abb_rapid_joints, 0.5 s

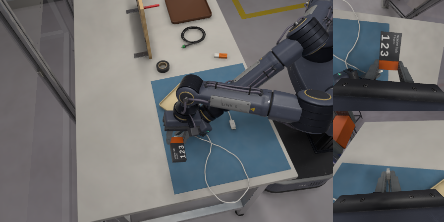R joints -52 88 -44 65 -7 -2 44, 685 155 855, 78 22 -59, 27 -96 -1, 10. L joints 11 65 45 49 -76 79 -62, 701 221 954, 24 20 -95, 97 1 25, 44. Torso joints 520. Camera 721 622 1786, 0 -53 -85, -99 11 -7
T_ROB_R: MoveAbsJ [-52.1,87.7,-43.9,64.6,-6.6,-2.0,44.1], vmax, fine, tool0;
T_ROB_R: g_MoveTo 9.7;
T_ROB_L: MoveAbsJ [10.7,64.7,44.8,48.5,-75.7,78.6,-61.5], vmax, fine, tool0;
T_ROB_L: g_MoveTo 44.1;
Set_torso [520.2];

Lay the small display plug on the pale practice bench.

T_ROB_R: MoveAbsJ [-33.0,93.6,-30.0,33.5,-12.1,18.9,32.9], vmax, fine, tool0;
T_ROB_R: g_MoveTo 0.1;
T_ROB_L: MoveAbsJ [13.3,63.8,47.5,46.0,-72.0,80.7,-84.2], vmax, fine, tool0;
T_ROB_L: g_MoveTo 34.1;
